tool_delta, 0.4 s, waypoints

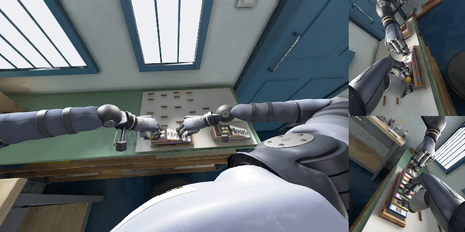R 47 533 260, -34 94 -1, -94 -34 -6, 15, tips 15 32 124, 24 62 125, 6 62 125, -10 40 66, -21 39 59. L -103 493 232, -1 100 1, -94 -1 -34, 24, tips 15 -27 124, 24 -67 125, 6 -66 125, -10 -40 65, -22 -39 59. Base. Head -23 55. Camera 596, 0 82 58, 100 0 0

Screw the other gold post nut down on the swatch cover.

R500499504501501500503t500499501i500500501m500507504r500500500l500500500 L501502500499500435500t500500500i500500500m500500500r500500500l500500500 B500500500
